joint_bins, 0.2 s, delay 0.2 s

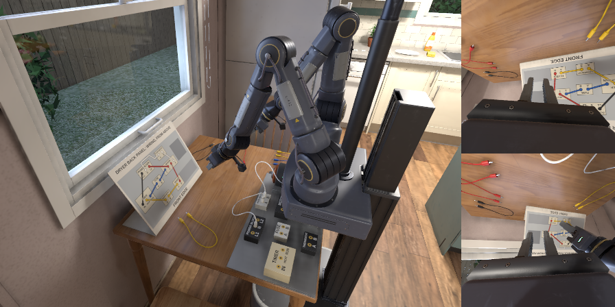R joints -80 32 -51 141 14 -12 -1, 380 -40 266, 63 21 -75, -33 94 -2, 22. L joints -41 46 -38 128 -31 -23 25, 467 100 176, 56 -22 -80, 37 93 0, 19. Torso joints 573. Base. Camera 91 907 837, 28 -78 -56, -94 -35 2

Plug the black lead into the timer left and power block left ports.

144 147 125 109 113 144 114 94 128 128 128 128 128 128 128 45 128 128 128 128
